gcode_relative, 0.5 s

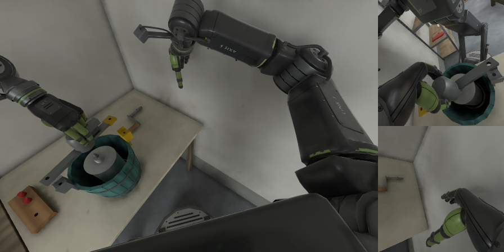R 555 -73 1149, 0 -1 -100, 100 0 0, 96, tips 15 -12 123, 21 106 124, 4 106 125, -13 107 122, -28 104 102. L 405 275 1069, 1 -1 -100, 57 82 0, 47, tips 15 -15 124, 24 -79 125, 6 -76 125, -10 -43 56, -22 -42 51. Base. Camera 98 -14 1433, 60 -13 -79, -22 -98 0

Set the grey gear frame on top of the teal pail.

T1 G91 G1 X0.1 Y-0.3 Z-0.1
T2 G91 G1 X-13.0 Y-15.4 Z-16.0 A-0.2 B-0.1 C-12.4 S32.1
